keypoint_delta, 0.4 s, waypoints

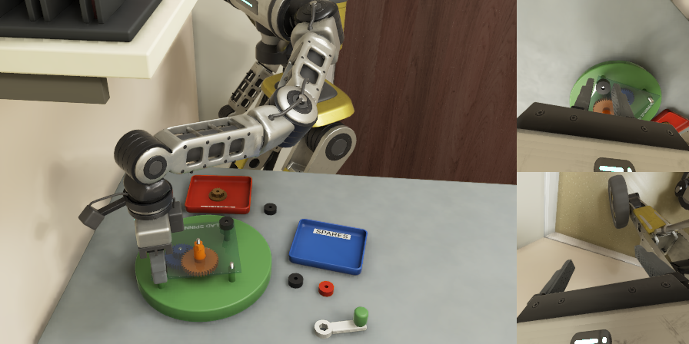R -88 1073 1535, 0 100 0, 45 0 -89, 110. L -156 617 613, 0 100 0, -24 0 97, 33. Base. Camera 1532, 0 58 82, 100 0 0

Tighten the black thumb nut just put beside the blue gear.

R500500500 L500500500508500468492500532
